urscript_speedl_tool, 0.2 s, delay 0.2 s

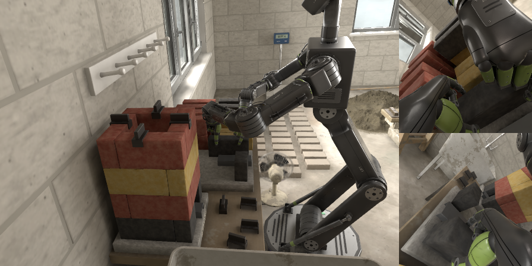R 150 683 1296, -28 96 2, -15 -2 -99, 46, tips 15 6 124, 16 88 126, 7 44 70, -10 41 62, -22 40 56. L 41 682 1313, -3 100 0, -15 0 -99, 45, tips 15 -6 125, 16 -87 125, 7 -44 70, -10 -40 62, -21 -40 56. Base. Camera 813, -3 44 90, 100 7 0

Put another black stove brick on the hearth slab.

speedl(in_tool([-0.023, -0.110, -0.101, -0.01, -0.06, 0.00]), a=5) # right
rq_move(138) # right
set_thumb([0.000, 0.000, 0.000]) # right
set_index([0.000, 0.000, 0.000]) # right
set_middle([-0.005, 0.000, 0.006]) # right
set_ring([0.000, 0.000, 0.000]) # right
set_little([0.000, 0.000, 0.000]) # right
speedl(in_tool([0.007, -0.113, -0.102, 0.01, -0.06, 0.00]), a=5) # left
rq_move(139) # left
set_thumb([0.000, 0.000, 0.000]) # left
set_index([0.000, 0.000, 0.000]) # left
set_middle([0.000, 0.000, 0.000]) # left
set_ring([0.000, -0.001, 0.007]) # left
set_little([0.000, 0.000, 0.000]) # left
set_base([0.000, 0.000, 0.00])
